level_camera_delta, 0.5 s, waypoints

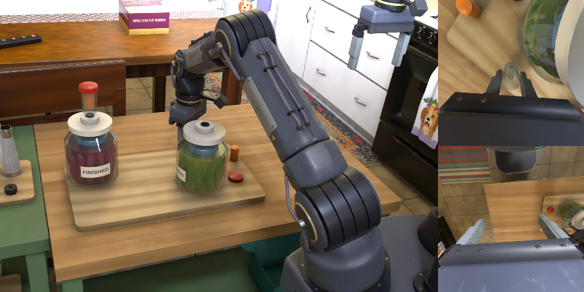R 378 368 1026, 0 100 0, -93 0 -38, 110. L -26 665 1115, 1 100 0, -46 1 -89, 35. Base. Camera 736, 5 51 86, 100 -9 0

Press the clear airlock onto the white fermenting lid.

L500479500500500500465 B500500500
